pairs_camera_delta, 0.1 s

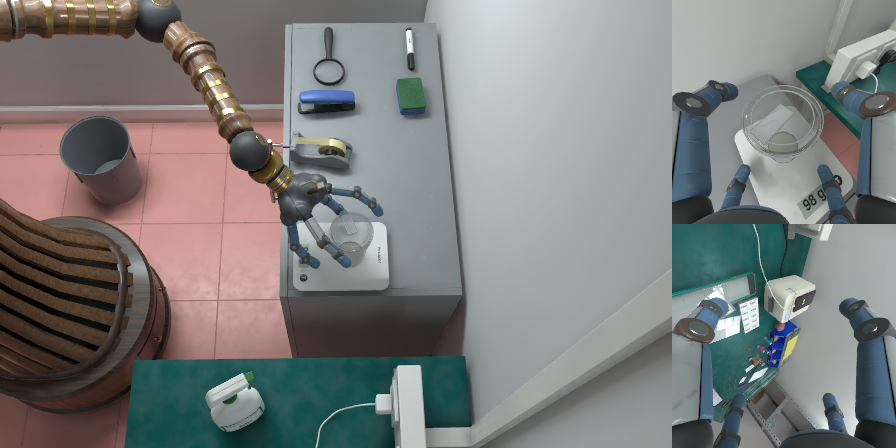R -187 548 1066, 70 62 35, 35 12 -93, 195, tips 0 -110 179, 109 0 179, 0 109 179, -109 0 179. L 18 28 1486, 70 63 35, -1 49 -87, 173, tips 0 98 179, 95 0 179, 0 -95 179, -94 0 179. Camera 1470, 1 -42 -91

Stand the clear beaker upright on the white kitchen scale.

R: position x=+0 y=+0 z=+0 thumb thumb_x=+0 thumb_y=+0 thumb_z=+0 index index_x=+0 index_y=+0 index_z=+0 middle middle_x=+0 middle_y=+0 middle_z=+0 | L: position x=-26 y=-28 z=-24 rotation rx=+0.0 ry=-0.1 rz=+0.1 grip=+23 thumb thumb_x=+0 thumb_y=+10 thumb_z=+1 index index_x=+15 index_y=+0 index_z=+0 middle middle_x=+0 middle_y=-15 middle_z=+0 ring ring_x=-15 ring_y=+0 ring_z=+0
